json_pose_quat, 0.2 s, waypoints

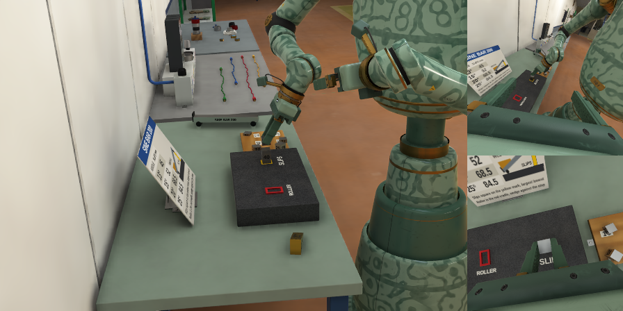R 312 -286 121, 41 -29 -87, -58 -81 0, 23. L 389 53 360, -35 -87 -34, -93 36 3, 110. Base. Camera 1252 797 674, -56 -73 -39, -78 62 -6
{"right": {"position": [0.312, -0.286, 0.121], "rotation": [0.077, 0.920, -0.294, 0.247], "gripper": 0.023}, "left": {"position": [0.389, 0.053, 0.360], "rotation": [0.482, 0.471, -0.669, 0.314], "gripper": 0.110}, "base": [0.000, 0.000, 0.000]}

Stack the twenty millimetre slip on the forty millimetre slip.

{"right": {"position": [0.313, -0.287, 0.114], "rotation": [0.078, 0.919, -0.296, 0.247], "gripper": 0.014}, "left": {"position": [0.388, 0.053, 0.360], "rotation": [0.481, 0.471, -0.669, 0.314]}}
